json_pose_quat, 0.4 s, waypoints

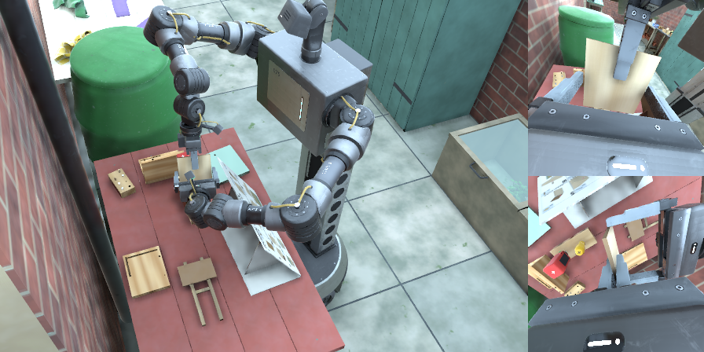R 494 -5 358, 11 23 -97, 41 87 25, 4. L 503 10 335, -41 -87 -26, -91 42 0, 110. Base. Camera 990 997 1576, -40 -52 -75, -81 58 4
{"right": {"position": [0.494, -0.005, 0.358], "rotation": [0.029, 0.218, 0.968, 0.125], "gripper": 0.004}, "left": {"position": [0.503, 0.010, 0.335], "rotation": [0.514, 0.427, -0.669, 0.325], "gripper": 0.110}, "base": [0.000, 0.000, 0.000]}

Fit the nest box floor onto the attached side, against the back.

{"right": {"position": [0.493, -0.006, 0.358], "rotation": [0.030, 0.218, 0.967, 0.125], "gripper": 0.001}, "left": {"position": [0.516, 0.038, 0.341], "rotation": [0.513, 0.428, -0.670, 0.325]}}
